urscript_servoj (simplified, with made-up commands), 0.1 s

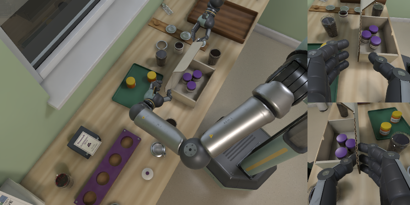R joints 71 14 -109 47 -31 57 124, 577 39 179, -29 82 -50, 95 33 -1, 0, tips 0 -9 144, 23 7 146, 0 7 146, -23 7 146. L joints 6 69 -24 81 -54 41 105, 463 376 197, 28 -82 -50, -95 -32 -1, 36, tips 0 27 145, 23 -26 146, 0 -26 146, -23 -26 147. Torso joints 870. Base. Camera 58 777 1288, 32 -27 -91, -65 -76 0
right: servoj([1.2405, 0.2459, -1.9052, 0.8247, -0.5463, 0.9985, 2.1696])
right: rq_move(255)
right: set_thumb([0.000, -0.009, 0.144])
right: set_index([0.023, 0.007, 0.146])
right: set_middle([0.000, 0.007, 0.146])
right: set_ring([-0.023, 0.007, 0.146])
left: servoj([0.0995, 1.2097, -0.4251, 1.4179, -0.9497, 0.7142, 1.8298])
left: rq_move(182)
left: set_thumb([0.000, 0.027, 0.145])
left: set_index([0.023, -0.026, 0.146])
left: set_middle([0.000, -0.026, 0.146])
left: set_ring([-0.023, -0.026, 0.147])
set_torso([0.870])
set_base([0.000, 0.000, 0.0000])

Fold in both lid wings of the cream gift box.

right: servoj([1.2408, 0.2465, -1.9053, 0.8259, -0.5465, 0.9984, 2.1690])
right: rq_move(254)
right: set_thumb([0.000, 0.000, 0.140])
right: set_index([0.023, 0.001, 0.145])
right: set_middle([0.000, 0.001, 0.143])
right: set_ring([-0.023, 0.002, 0.144])
left: servoj([0.1489, 1.1543, -0.4619, 1.4083, -0.9629, 0.6570, 1.8349])
left: set_ring([-0.023, -0.025, 0.146])
set_base([0.000, 0.000, 0.0004])
